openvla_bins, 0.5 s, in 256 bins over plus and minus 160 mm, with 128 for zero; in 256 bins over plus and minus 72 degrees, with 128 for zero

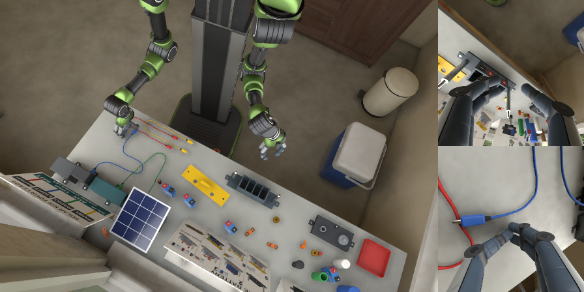R -467 -58 1480, -31 65 69, -48 52 -71, 0, tips 0 -5 145, 12 4 147, -12 4 147. L 226 36 1329, 0 58 82, 98 -14 10, 34, tips 0 26 146, 12 -25 147, -12 -25 147. Base. Camera 2175, 8 -35 -93

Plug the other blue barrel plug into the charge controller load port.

139 120 113 121 156 179 68 128 109 129 128 146 129 128 146 129 128 128 128 128 128 128 69 128 128 128 128 128 128 128 128 128 128 128 128
